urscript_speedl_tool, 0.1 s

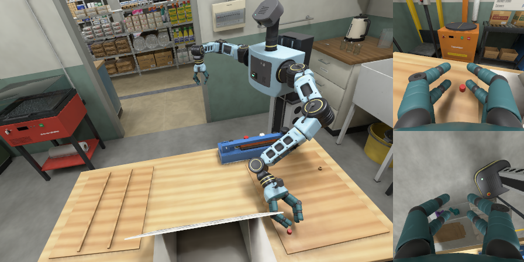R -45 578 1359, 0 100 0, 99 0 -17, 30, tips 19 -23 131, 19 23 131, -19 24 131, -19 -24 131. L 234 700 364, 31 30 -90, -94 1 -33, 28, tips 19 22 131, 19 -22 131, -19 -22 131, -19 22 131. Base. Camera 770, -9 60 80, 99 14 0

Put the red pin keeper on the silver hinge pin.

speedl(in_tool([0.000, 0.000, 0.000, 0.00, 0.00, 0.00]), a=5) # right
rq_move(187) # right
set_thumb([0.000, 0.000, 0.000]) # right
set_index([0.000, 0.000, 0.000]) # right
set_middle([0.000, 0.000, 0.000]) # right
set_ring([0.000, 0.000, 0.000]) # right
speedl(in_tool([-0.005, 0.008, 0.016, -0.04, 0.06, -0.07]), a=5) # left
rq_move(192) # left
set_thumb([0.000, 0.000, 0.000]) # left
set_index([0.000, 0.000, 0.000]) # left
set_middle([0.000, 0.000, 0.000]) # left
set_ring([0.000, 0.000, 0.000]) # left
set_base([0.000, 0.000, 0.00])
